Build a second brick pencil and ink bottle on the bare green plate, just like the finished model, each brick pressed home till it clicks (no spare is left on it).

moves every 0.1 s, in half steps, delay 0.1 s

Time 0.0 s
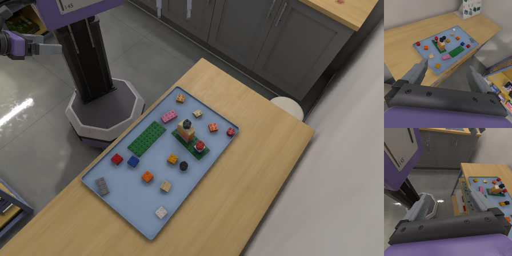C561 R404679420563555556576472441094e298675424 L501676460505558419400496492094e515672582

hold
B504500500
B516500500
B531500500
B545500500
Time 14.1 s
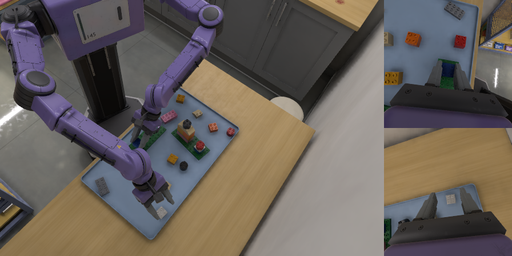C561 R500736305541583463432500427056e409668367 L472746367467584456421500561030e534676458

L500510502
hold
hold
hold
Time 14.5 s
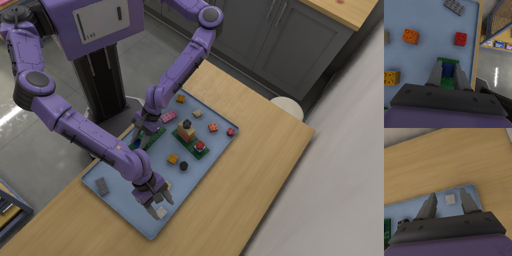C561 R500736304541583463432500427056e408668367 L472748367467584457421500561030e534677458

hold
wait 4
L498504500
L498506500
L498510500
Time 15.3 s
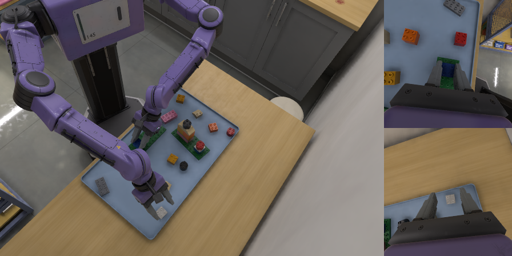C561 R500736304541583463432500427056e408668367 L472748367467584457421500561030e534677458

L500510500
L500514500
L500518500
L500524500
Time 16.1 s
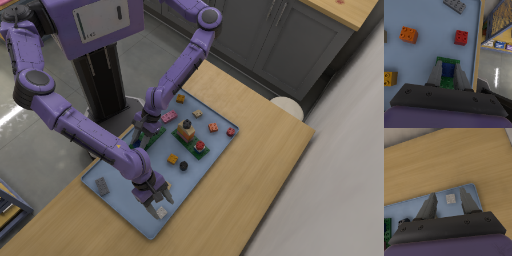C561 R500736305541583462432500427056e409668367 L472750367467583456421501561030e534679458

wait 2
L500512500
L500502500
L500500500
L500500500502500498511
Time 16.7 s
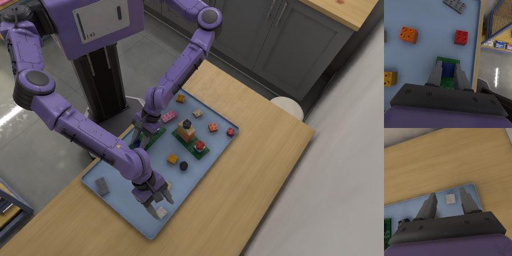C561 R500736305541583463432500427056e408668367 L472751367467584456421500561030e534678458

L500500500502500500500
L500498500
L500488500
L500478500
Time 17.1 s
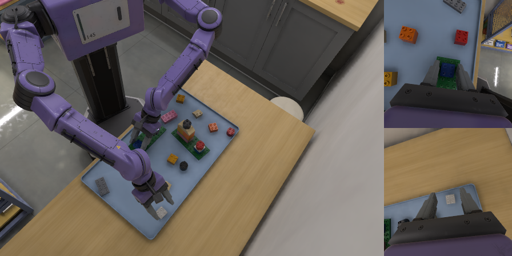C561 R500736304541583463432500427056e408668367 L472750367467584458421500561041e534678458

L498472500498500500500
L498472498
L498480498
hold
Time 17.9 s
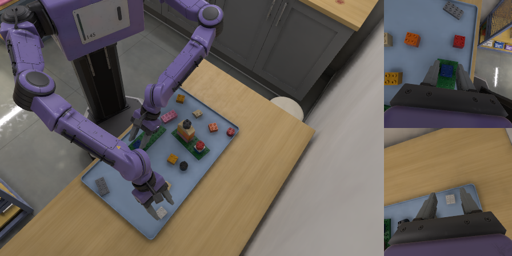C561 R500736304541583463432500427056e408668367 L472745367467584457421500561040e534675458

hold
L500502500
L500506500
L500512500
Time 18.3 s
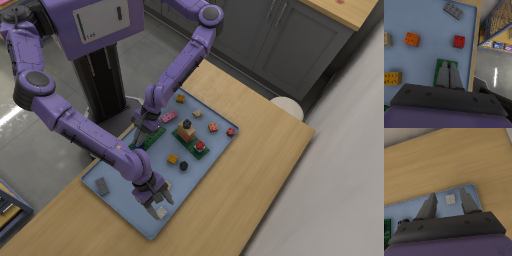C561 R500736304541583463432500427056e408668367 L472745367466584457421500561006e534676458

L500518500
L500522500
L500522500
L500524500
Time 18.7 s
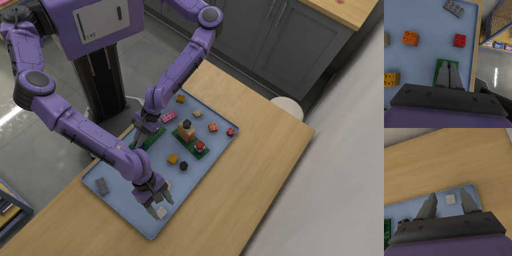C561 R500736304541583463432500427056e408668367 L472748367466584457421500561006e534677458

L500526502
hold
hold
R502520496 L500512502
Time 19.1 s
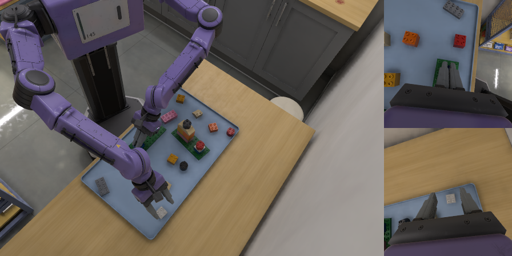C561 R500736305541583462432500427056e409668367 L472748367466583455421501561006e534678458

R502536498 L502498502
R500560498 L504478506504502498500
R500570500 L509460512504504498540
R500568502 L530446540502508496540
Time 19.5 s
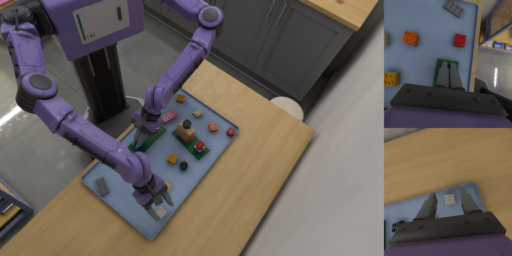C561 R500743304540584463432500427056e409670367 L472746367466584457421500561006e534677458

R500556504 L551452569504514496540
R498542502 L570464590504518494514
R500530502 L577478600506522496500
R502518500 L579492604506522494500
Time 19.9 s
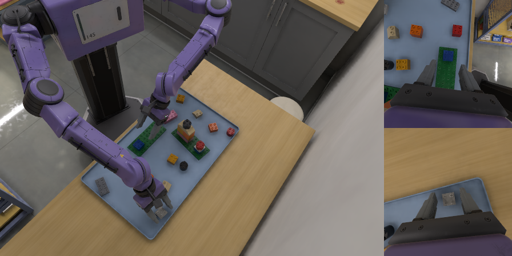C561 R500752305541583463432500427056e411677368 L481738378465585461426501567056e541671467

R500510500500500500460 L579502604506522494500
R500500500500500500460 L575510600506522494500
R498496500500500500461 L568520589506520496500
L551530567506514496500
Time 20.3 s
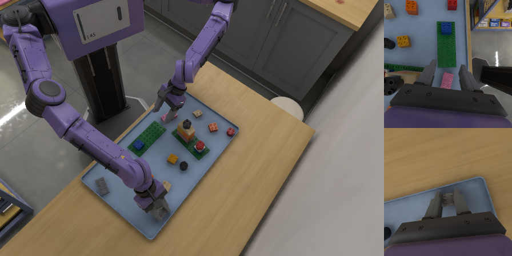C561 R500754305541583463432500426031e412678368 L496739397463588469436501577056e550669488

R498494500 L532534542504510498500
R496480508 L515526519
R491464518
R482450545500498500500 L500504502
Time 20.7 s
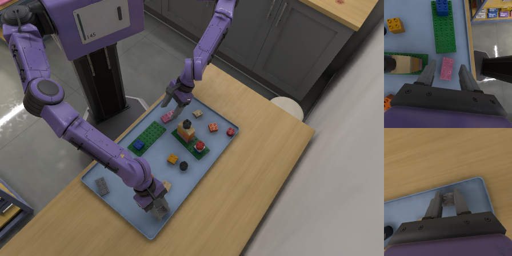C561 R500752305541583463432500426031e411677368 L500743402463588472440500580056e551671492

R470448575
R461454598500496500500
R454464610502496500500
R452474614502496500500
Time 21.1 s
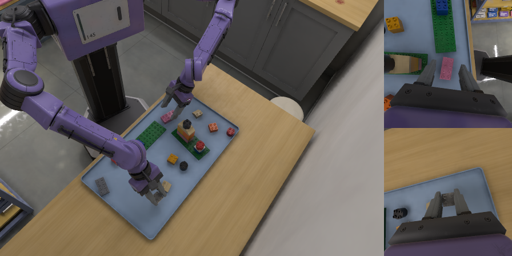C561 R495743318541583462433500426031e402664365 L500744402463588472440500580056e551671492

R452480616502496500500e450436504
R452486618502494502500
R452490618
R452496618502496502500
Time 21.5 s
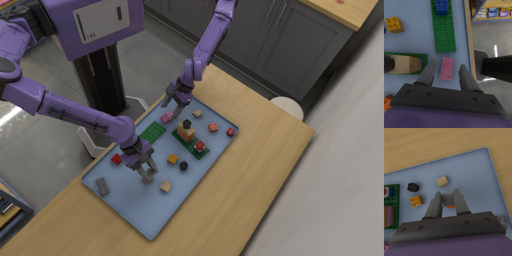C561 R487740337543583464435500424031e392653365 L500744402463589472440500580056e551671492

R452500616500496500500
R454506612500496500500
R459512604500494500500
R468518583
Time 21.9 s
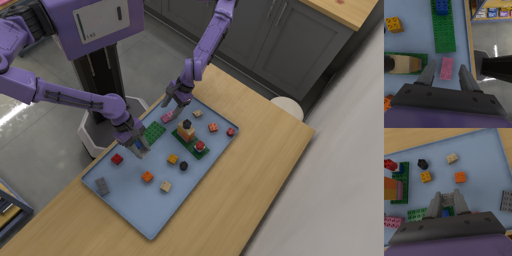C561 R479740357544583465437500422031e386648366 L500744402463589472440500580056e551671492

R477524559
R486526533
R493526516
hold
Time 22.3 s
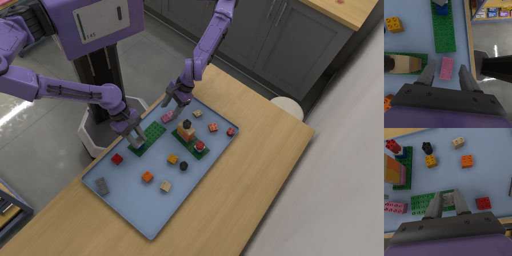C561 R476743367544583466438500421031e386649366 L500744402463589472440500580056e551671492

R500508500
hold
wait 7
R500502500
R500504502
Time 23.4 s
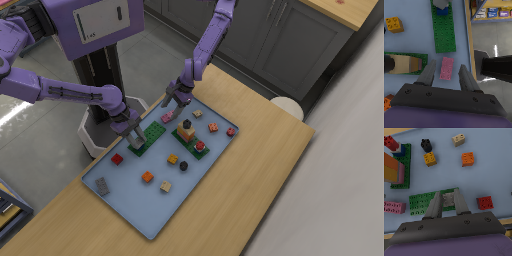C561 R475745367544583466438500421031e387650365 L500744402463589472440500580056e551671492

R500506502
R500506502
R500506500
R500508500
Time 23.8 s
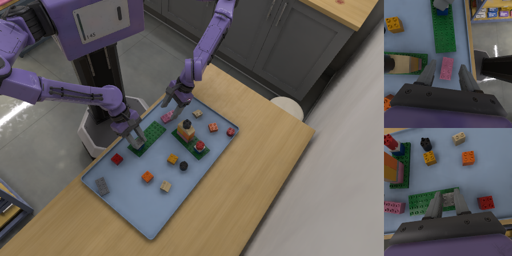C561 R475746367544583466438500421031e387650365 L500744402463589472440500580056e551671492

R500512500
R500518500502498502500
R498522500
R498528500
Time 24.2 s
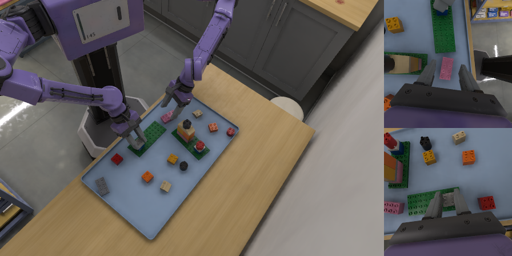C561 R476747367544583466439500421031e388651365 L500743402463589472440500580056e551671492

R498524500502500502500
L502502498
hold
hold
R498512500 L502514496
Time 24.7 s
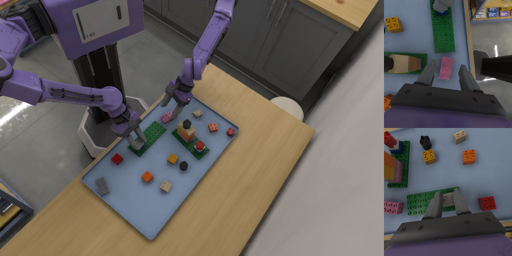C561 R476748367544583466439500421031e388652365 L500744403463589472440500580056e551671492

R498502500 L502528496
R498500500 L500538496
R500500500502500502512 L500538498
L498532500
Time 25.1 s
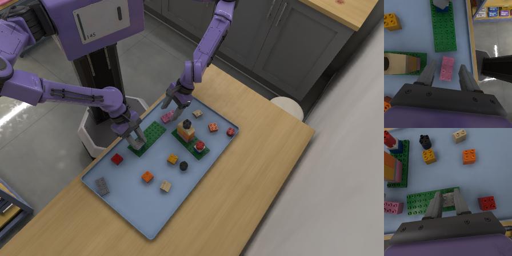C561 R476748367543584467439500421031e388651365 L500747402463588472440500580056e551672491

R500494500 L498526502
R498474500500498500500 L500516500
R494454494500494500533 L502508500500498500460
R483444477500482502500 L500502500500500500460
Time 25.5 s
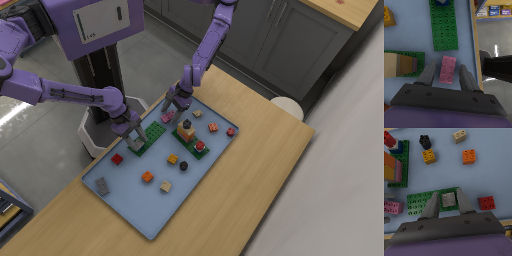C561 R475746367543584467439500420057e386649365 L500752402463589472440500580056e551674490

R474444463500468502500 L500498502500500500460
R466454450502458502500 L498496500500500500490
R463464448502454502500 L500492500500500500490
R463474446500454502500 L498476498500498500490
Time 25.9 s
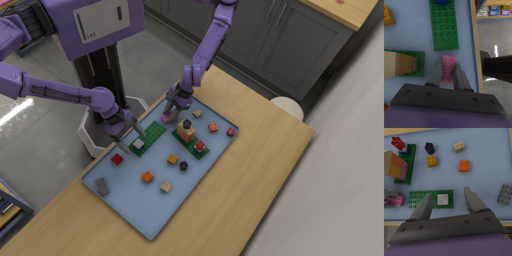C561 R472737362547584474452499412076e376645367 L500752402463588472440500580030e551674490

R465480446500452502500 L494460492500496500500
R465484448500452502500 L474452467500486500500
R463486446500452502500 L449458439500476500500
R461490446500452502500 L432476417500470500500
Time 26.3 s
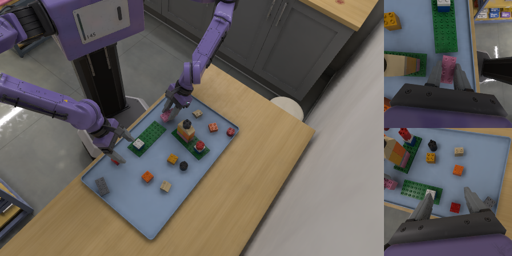C561 R465733353551585488478499402076e365645369 L499747401464588471437500578031e551672490

R459494446500452502500 L428492412500468500500
R459496448500452502500 L441508429500472500500
R461496448500452502500 L458520450498478500500
R460498450500452502500 L479524473
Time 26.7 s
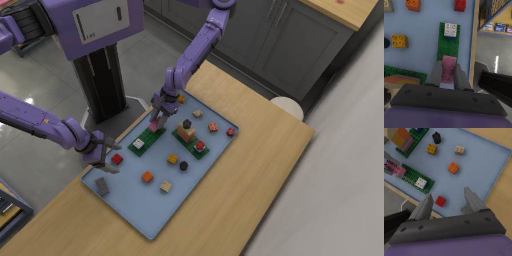C561 R458732343551586502506499400076e357653368 L487744387469589466425499566030e545670475

R460502450500452504500 L493524490
R460508450500454504500 L500516498
R464514452500458502500
R472522463498468502500
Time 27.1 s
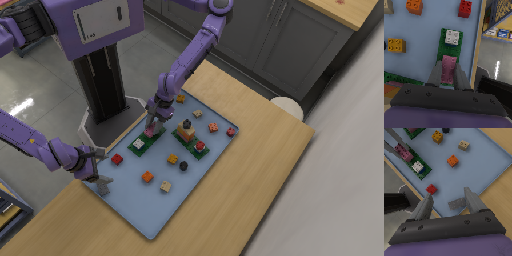C561 R451732335547587517533500406076e357658367 L484748384471588463421500562030e543672471

R481528475498478500500
R491522490
R496512496
hold
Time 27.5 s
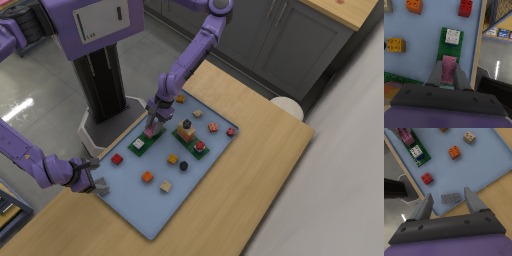C561 R447736329544587523547500412076e360660365 L485748384471588463421500562030e543672471

hold
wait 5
L500504500
L500508500
L500510500
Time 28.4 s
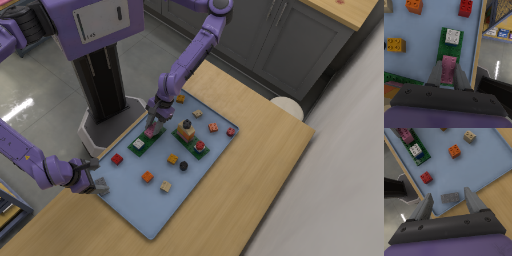C561 R447736329544587523548500412076e360661365 L485749384471588463421500562030e543673471

L500510500
L500512500
L500514500
L500518500502500500500
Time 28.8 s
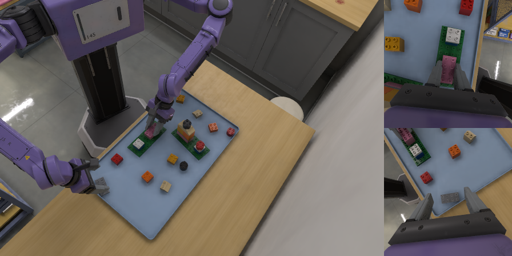C561 R447736329544587523548500412076e360661365 L485750384471588463421500562030e543673470

L500524500
L500528500
L500532500502500498500
L500530500
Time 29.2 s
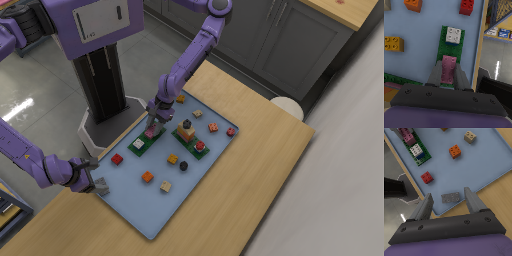C561 R447736330544587523548499412076e360661365 L485751384471588463421500562030e543674470

hold
hold
hold
R502518496 L500514500
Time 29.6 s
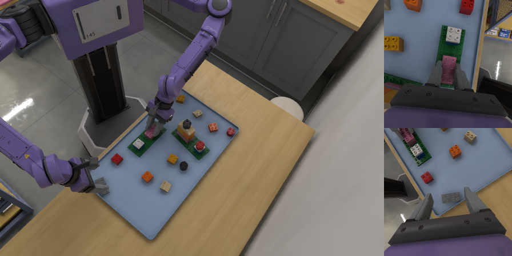C561 R447736330544587523548499412076e360661365 L485751383472588463421501562030e543674470

R502536496 L500504500
R500560498502498502500 L500502500
R500570500 L500500500504500500513
R498568500
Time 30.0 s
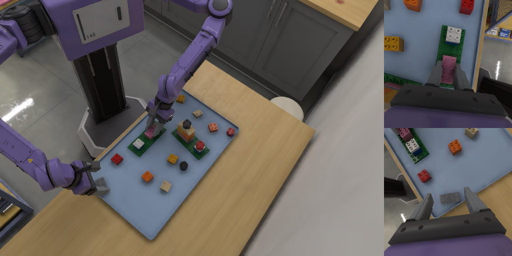C561 R447743330543587524548500412076e361662365 L485751383471588463421501562032e543674470

R498558500 L498494500e500502498
R498542500 L498472502
R500530502 L500446502500500498513
R500518502 L510412502500496498500
